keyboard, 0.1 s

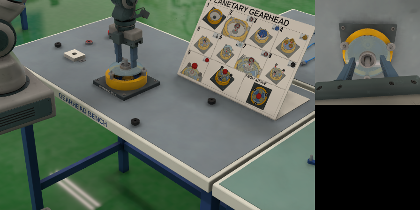R -99 756 1588, 0 100 0, 76 0 -65, 56. Base. Camera 843, 0 50 86, 100 -1 0

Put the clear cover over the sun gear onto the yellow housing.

> a8 r13 w16 q1
